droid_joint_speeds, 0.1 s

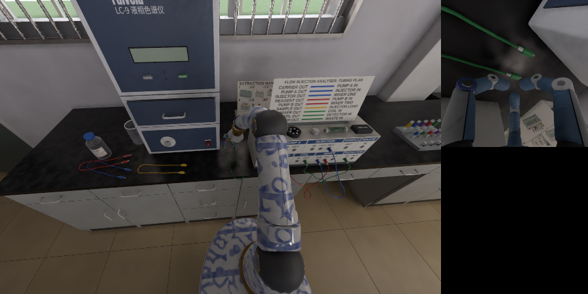R joints 5 51 7 82 -6 25 -2, 706 4 47, 39 4 -92, 92 8 40, 20, tips 0 -18 132, 16 9 133, -16 9 133. Torso joints 544. Base. Head -5 47. Camera 20 144 748, 68 -6 -73, -9 -100 0

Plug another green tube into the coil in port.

[-0.02, 0.02, -0.02, -0.03, -0.02, 0.00, 0.00, 0.86, 0.000, 0.000, 0.000, 0.000, 0.000, 0.000, 0.000, 0.000, 0.000, 0.000, 0.000, 0.000, 0.00, 0.00, 0.00]
